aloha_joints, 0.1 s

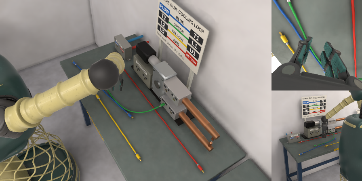R joints 127 24 39 112 -64 -52 9, 678 -93 91, -1 -1 -100, 81 -59 0, 36. Torso joints 647. Camera 228 -1034 1321, 34 54 -78, 85 -52 1
[2.213, 0.426, 0.687, 1.946, -1.117, -0.900, 0.153, 0.32, 0.647]

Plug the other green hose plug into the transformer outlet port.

[2.177, 0.359, 0.770, 1.960, -1.136, -0.913, 0.008, 0.32, 0.647]
